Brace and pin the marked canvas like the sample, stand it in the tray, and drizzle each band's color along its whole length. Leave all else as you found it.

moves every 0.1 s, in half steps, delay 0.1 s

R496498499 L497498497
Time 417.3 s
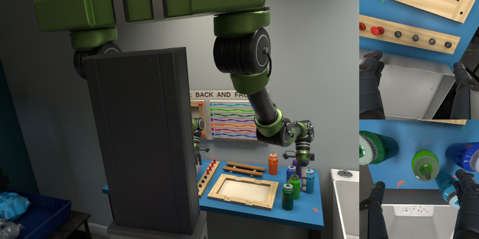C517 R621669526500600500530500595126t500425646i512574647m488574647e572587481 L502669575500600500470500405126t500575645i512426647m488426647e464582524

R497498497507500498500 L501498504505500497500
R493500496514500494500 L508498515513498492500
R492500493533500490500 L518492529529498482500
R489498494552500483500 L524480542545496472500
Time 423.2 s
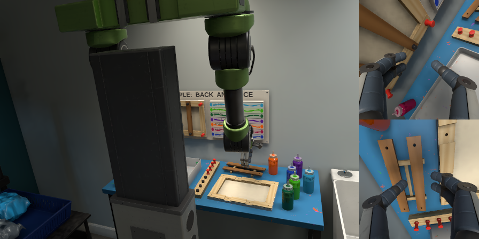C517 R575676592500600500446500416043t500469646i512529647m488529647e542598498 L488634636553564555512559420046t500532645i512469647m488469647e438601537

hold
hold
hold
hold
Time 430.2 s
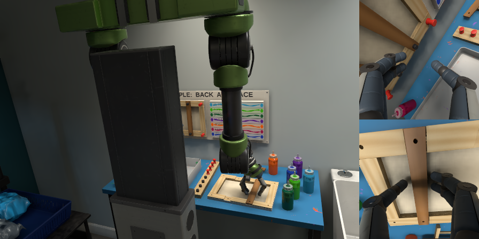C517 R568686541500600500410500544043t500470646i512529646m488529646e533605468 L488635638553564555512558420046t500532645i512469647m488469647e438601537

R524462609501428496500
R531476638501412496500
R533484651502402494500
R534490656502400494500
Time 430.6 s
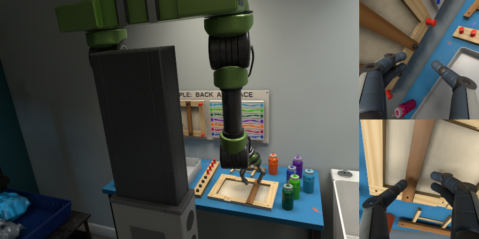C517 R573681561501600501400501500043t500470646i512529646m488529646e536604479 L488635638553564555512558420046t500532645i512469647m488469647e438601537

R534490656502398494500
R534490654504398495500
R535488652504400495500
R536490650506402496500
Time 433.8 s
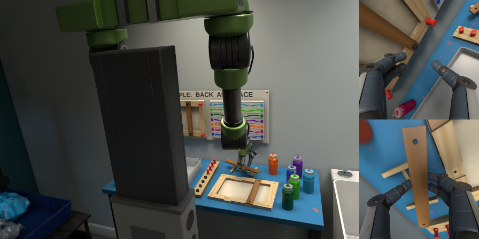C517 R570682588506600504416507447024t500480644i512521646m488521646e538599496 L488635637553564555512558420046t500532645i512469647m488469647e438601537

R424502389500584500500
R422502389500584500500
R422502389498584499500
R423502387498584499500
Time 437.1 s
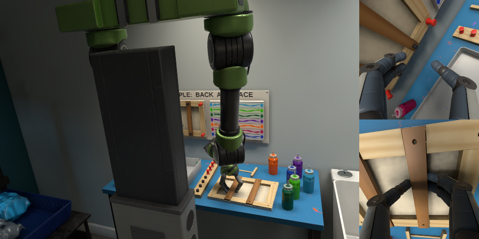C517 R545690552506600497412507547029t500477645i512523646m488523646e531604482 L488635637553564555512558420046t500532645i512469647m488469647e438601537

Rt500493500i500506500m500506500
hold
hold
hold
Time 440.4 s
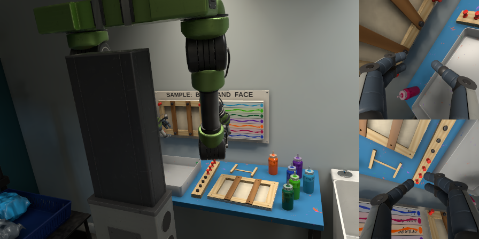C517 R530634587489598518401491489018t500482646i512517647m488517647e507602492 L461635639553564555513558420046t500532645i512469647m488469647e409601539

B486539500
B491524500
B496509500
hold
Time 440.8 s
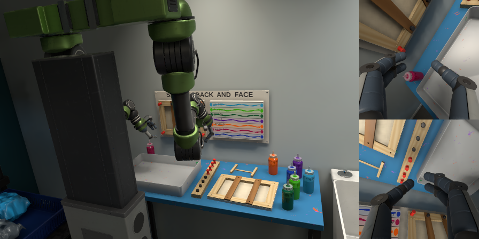C517 R515634588489598518401491490018t500482646i512517647m488517647e495601493 L446635640554564555512558420046t500532645i512469647m488469647e397601540

hold
hold
hold
hold
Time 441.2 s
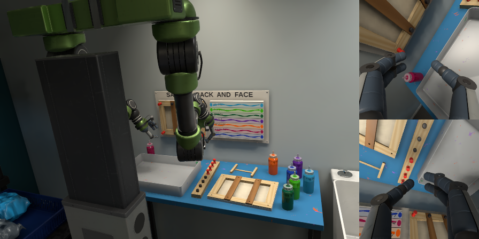C517 R517634587488598518401490490018t500482646i512517647m488517647e495602493 L449635640553565555512559420046t500532645i512469647m488469647e398601540

hold
hold
hold
hold
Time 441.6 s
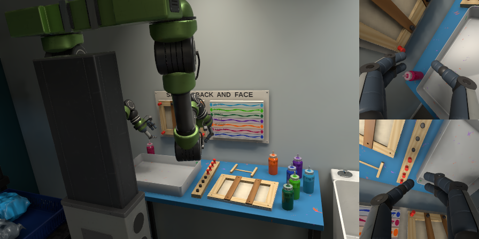C517 R515634588489598518401491490018t500482646i512517647m488517647e495602493 L447635640553564555512558420046t500532645i512469647m488469647e397601540

R503500497
R499506497e501506503 L499506497e501506503
R497518497e501520503 L497518497e501520503
R497534497e501536503 L497534497e501536503
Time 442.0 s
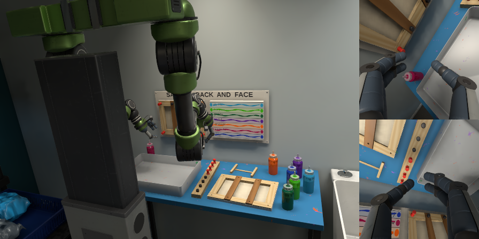C517 R516635588489598518401491490018t500482646i512517647m488517647e495602493 L448635640553564555512559420046t500532645i512469647m488469647e397602540

R499548497e501548503 L499548497e501548503
R501562498e500554500 L501562498e501552503
R503564499e500554500 L503564499e501554503
R501560498e500554500 L501558498e501554503
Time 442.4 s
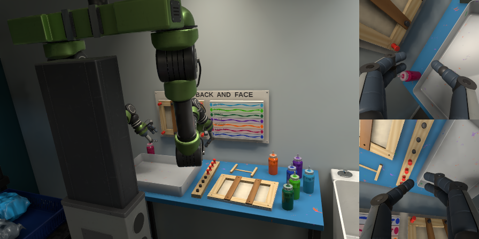C517 R516643588489598518401491489018t500482646i512517647m488517647e495611493 L447644640553564555512558420046t500532645i512469647m488469647e397610540

R501556498e499554502 L501554498e501554503
R499554497e499554502 L499554497e501554503
R499554497e501554503 L499554497e501554503
R501552498e501554503 L501552498e501554503
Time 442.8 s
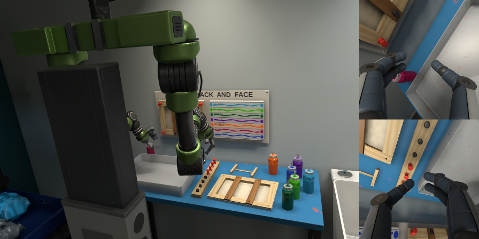C517 R516653588489598518401491490018t500482646i512517647m488517647e495620493 L447654640553564555512558420046t500532645i512469647m488469647e397619539

R501550498e501554503 L501550498e501554503
R501552498e501554503 L501552498e501554503
R501552498e501554503 L501552498e501554503
R501552498e501554503 L499552497e501554503
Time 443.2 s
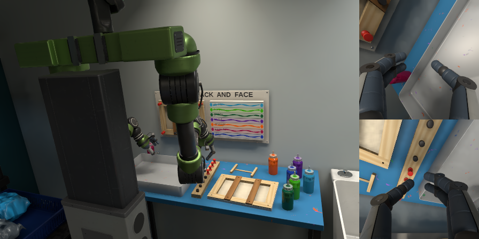C517 R516662588489598518401491490018t500482646i512517647m488517647e495629493 L448663640553564555512558420046t500532645i512469647m488469647e397629540

R499552497e501554503 L499552497e501554503
R499546497e501554504 L499546497e501554503
R499536497e501550504 L501536498e501550504
R501522498e501534504 L501520498e501534504
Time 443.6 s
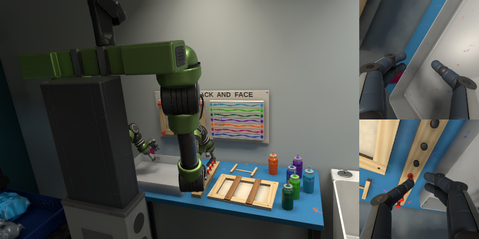C517 R516671588489598518401491490018t500482646i512517647m488517647e495639493 L447672640553564555512558420046t500532645i512469647m488469647e397638540

hold
hold
hold
R499512496
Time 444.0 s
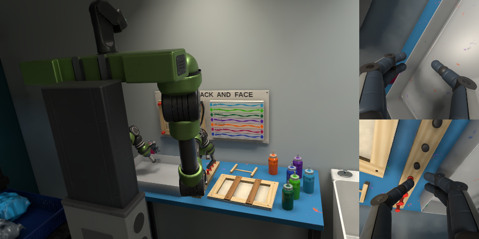C517 R516673588489598518401491490018t500482646i512517647m488517647e495641493 L447673640553564555512559420046t500532645i512469647m488469647e397640540

R499526496
R500540494
R500546494
R499544496
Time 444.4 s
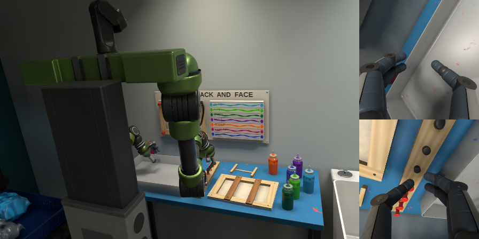C517 R516678587489598518401491490018t500482646i512517647m488517647e495641492 L447674640553564555512558420046t500532645i512469647m488469647e397640540

R499540496
R499532497
R501526498
R501516498
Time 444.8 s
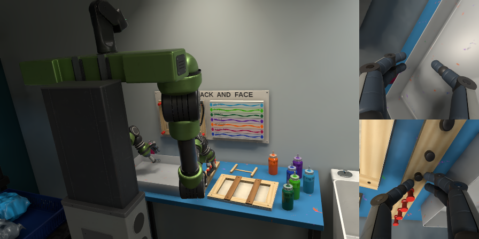C517 R516685587489598518401491490018t500482646i512517647m488517647e495641490 L447674640553564555512558420046t500532645i512469647m488469647e397640540

hold
hold
Rt500499500
Rt500504500i500495500m500495500
Ri500494500
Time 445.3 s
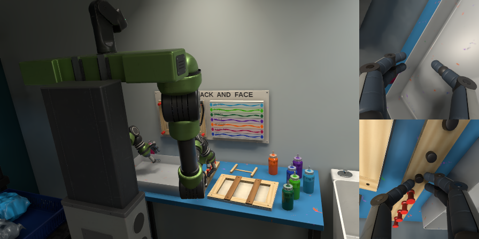C517 R516685587489598518401491490016t500483645i512516647m488517647e495641490 L447674640553564555512558420046t500532645i512469647m488469647e397640540

Rm500494500
Rt500505500i500494500m500494500
Rt500505500i500499500m500494500
Rt500503500m500494500
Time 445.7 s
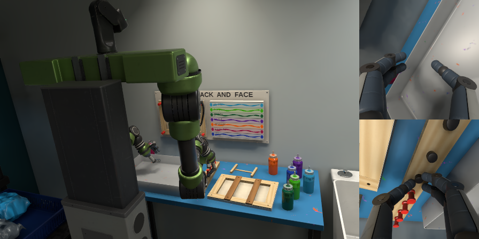C517 R516685587489598518401491490009t500485646i512513648m488510647e495641490 L448674640553564555512558420046t500532645i512469647m488469647e397640540

Ri500497499m500497500
Rt500505498i500493498m500498499
Rm500498498
Rt500506498i500492498
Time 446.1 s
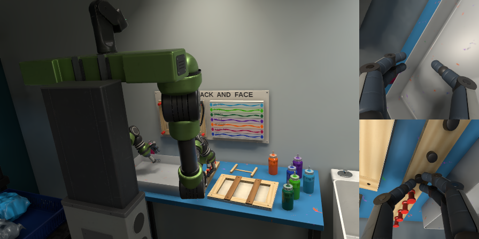C517 R516685587489598518401491490006t500486646i512512648m488506646e495641490 L448674640553564555512558420046t500532645i512469647m488469647e397640540

R499502497i500493498
R499494497
R499482497
R499458497
R504440493t500504499i500494498
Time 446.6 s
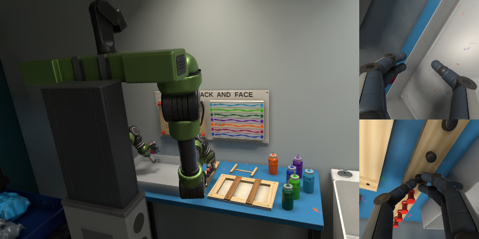C517 R516684587489598518401491490005t500487646i512513648m488505645e495641490 L448674640553564555512558420046t500532645i512469647m488469647e397640540

R524440466500510500500
R547456431499524502500
R571476399499536502500i500493497
R584488382499542502500
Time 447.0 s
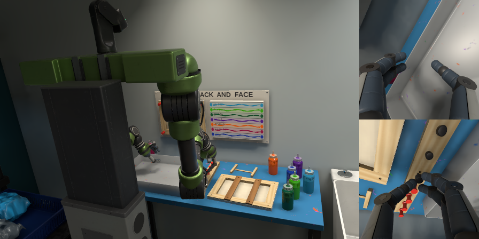C517 R520675581490598518401490497005t500487646i512513648m488505645e495642486 L447674640553564555512558420046t500532645i512469647m488469647e397640540

R589496375499544502500
R589498373499546502500
R589498373499546502500
R589498373498546499500
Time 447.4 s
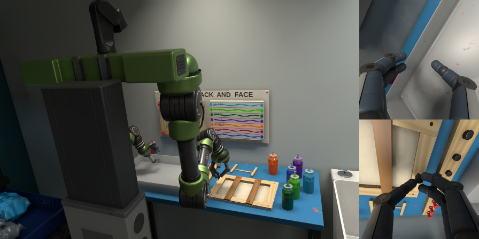C517 R535674560493598521403489522005t500487646i512512648m488505645e495644473 L448674640553564555512558420046t500532645i512469647m488469647e397640540

R589498373498546499500t500505498
R589498375498544499500
R586498376497544501500
R581500387497540501500
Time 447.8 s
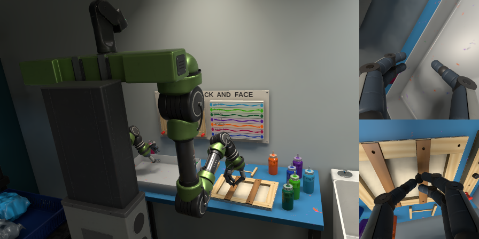C517 R550674539498598522412488547004t500487646i512513648m488505645e491644466 L448674640553564555512558420046t500532645i512469647m488469647e397640540

R561510415498530499500
R538520447498520499500
R517520474
Rt500503499i500493498
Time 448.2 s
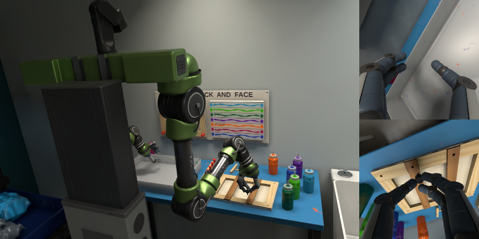C517 R560676526501598521422488561004t500487646i512513648m488505645e489644464 L448674640553564555512558420046t500532645i512469647m488469647e397640540

hold
hold
hold
hold
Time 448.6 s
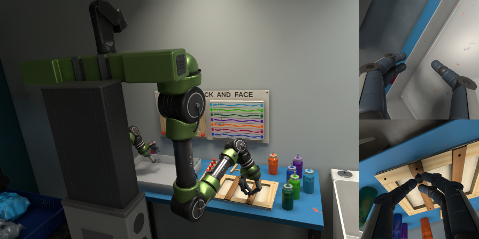C517 R561677525502598521422488562005t500487646i512513648m488505645e489644464 L448674640553564555512558420046t500532645i512469647m488469647e397640540

hold
R498498499
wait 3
R501512498
R503524499
R503530499
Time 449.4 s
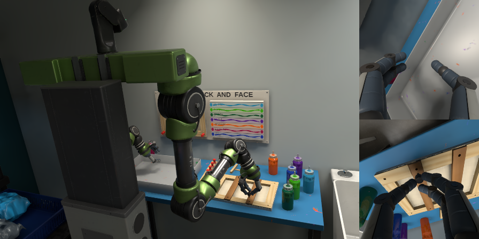C517 R561678525502598521422488562005t500487646i512513648m488505645e489644464 L448674640553564555512558420046t500532645i512469647m488469647e397640540

R501528498
R501524498
R499518497
R499512497
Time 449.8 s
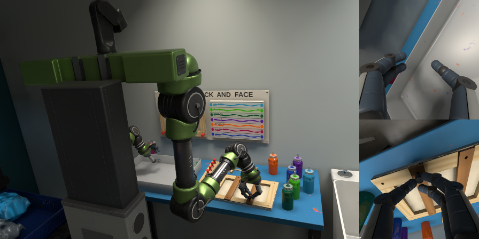C517 R561683525502598521422488562005t500487646i512513648m488505645e489644463 L448674640553564555512558420046t500532645i512469647m488469647e397640540

hold
hold
hold
R499504497505500504500t500508497i500488495m500497499
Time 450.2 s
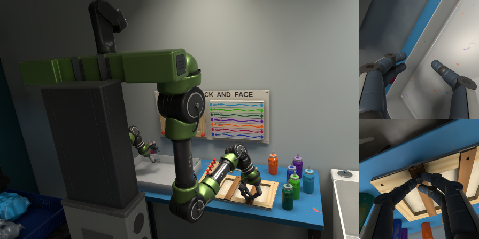C517 R561683525502598521422488562004t500487646i512513648m488505645e488644463 L447674640553564555512558420046t500532645i512469647m488469647e397640540

R499506496510500507500t500515493i500482492m500491496
R501514492513500511500t500524487i500476488m500485492
R501522490515500511500t500524486i500474486m500485492
R501528490515500511500t500522488i500472486m500489494
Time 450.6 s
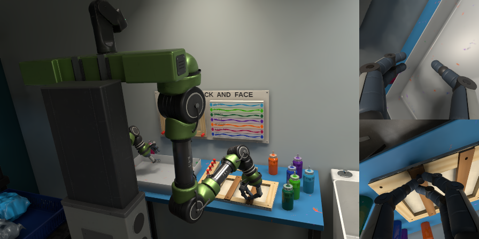C517 R561684525497596527423481561000t500492643i512514648m488498642e487644463 L447674640553564555512558420046t500532645i512469647m488469647e397640540

R501528492513502511500t500519490i500470485m500491495
R501522496t500518491
Rt500517492i500469484
Rt500520489i500472487
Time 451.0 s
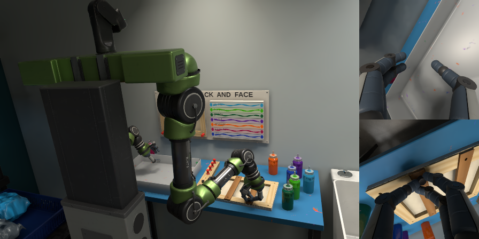C517 R561686524493594533424474560000t500493642i512515648m488497642e487644462 L447674640553564555512558420046t500532645i512469647m488469647e397640540

hold
hold
R499510497
R498504499
R498500499
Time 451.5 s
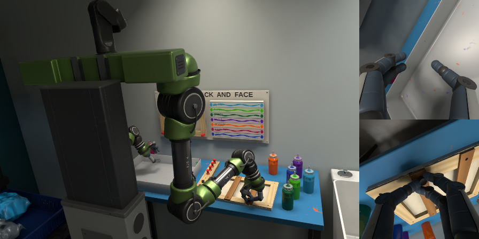C517 R561686524493594533425473560000t500494641i512516648m488498642e487644463 L447674640553564555512558420046t500532645i512469647m488469647e397640540

R500496500t500514493i500478491m500493496
R500496500t500505498i500492498m500497499
R500496500t500499500i500501500m500501500
R500496500t500498499i500502499m500502500
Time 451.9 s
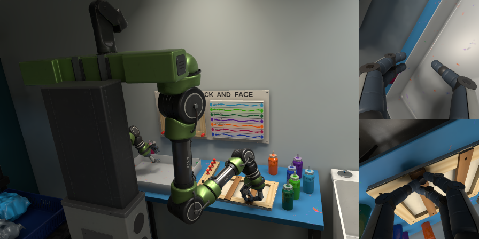C517 R561686524493594532425473560000t500493642i512517649m488498642e487644463 L448674640553564555512558420046t500532645i512469647m488469647e397640540

R501494503t500498499i500503499m500503500
R499484502498498499500t500497499i500504499m500504500
R497472503497496497500t500486502i500510499m500520503
R486470506485486493500t500476503i500516498m500530504
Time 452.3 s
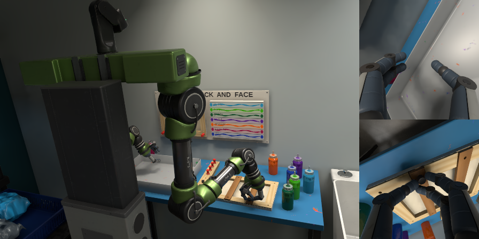C517 R562684525493595532424474560004t500490641i512520648m488501642e487644463 L448674640553564555512558420046t500532645i512469647m488469647e397640540

R471478512474476489500t500480504i500513499m500528504
R458488518463466486500t500487502i500507499
R455494521459464485500t500494501i500502500m500509501
R460500519464466486500
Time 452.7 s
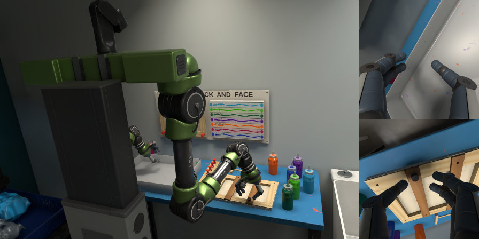C517 R557681527496599516415488552046t500468645i512533647m488530646e489644464 L448674640553564555512559420046t500532645i512469647m488469647e397640540

R470506514471474491500
R479520506
R487530500492494498500m500501500
R492536498498498499500
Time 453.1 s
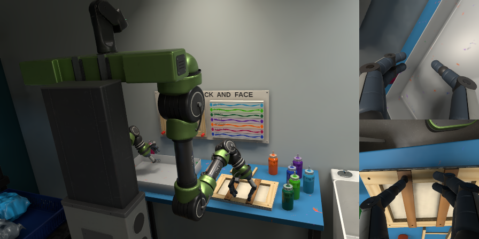C517 R552682529500600500408500540050t500466645i512533647m488532646e490644464 L448674640553564555512558420046t500532645i512469647m488469647e397640540

R493542496
R493540496
Rt500503501
Rt500503502
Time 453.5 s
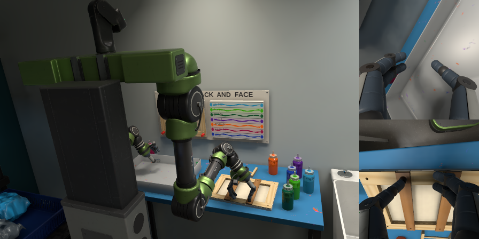C517 R552685529504600499408504540052t500464644i512533647m488533646e490644463 L447674640553564555512558420046t500532645i512469647m488469647e397640540

R497526495
Rt500504502
Rt500504502
R497518495t500504502
R499500497t500504502
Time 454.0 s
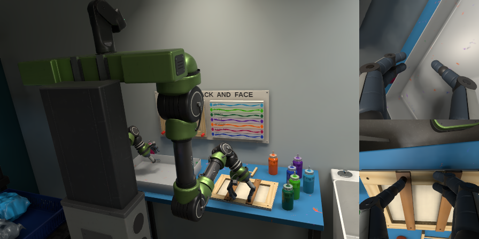C517 R552684529505600499408505540051t500465645i512533647m488533646e490644463 L447674640553564555512558420046t500532645i512469647m488469647e397640540

R488484511505496512500t500509501i500492500m500492500
R470470534507490511500t500513500i500488500m500488500
R443464566511480510500t500514499i500488500m500488500
R420468592513472506500t500508499i500489500m500490500
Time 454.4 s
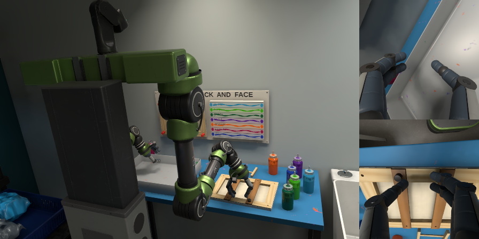C517 R548681534500600501406500535032t500475646i512524647m488523647e491644465 L448674640553564555512558420046t500532645i512469647m488469647e397640540

R404478608515466507500t500507499i500495500m500495500
R397484616515464505500t500502500i500499500m500499500
R397486618517464507500t500508497i500495498m500495498
R396488620517464507500t500501500i500498500m500498500 L501500498
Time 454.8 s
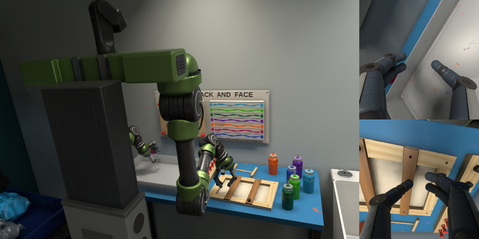C517 R532678553496600509401495515021t500481645i512519646m488519646e493644471 L447674640553564555512558420046t500532645i512469647m488469647e397640540

R399488619517464507500t500508497i500493498m500494498
R402488615515464505500t500513495i500489497m500490497
R416494597513470504500t500498501i500501501m500501501
R441508567510478503500
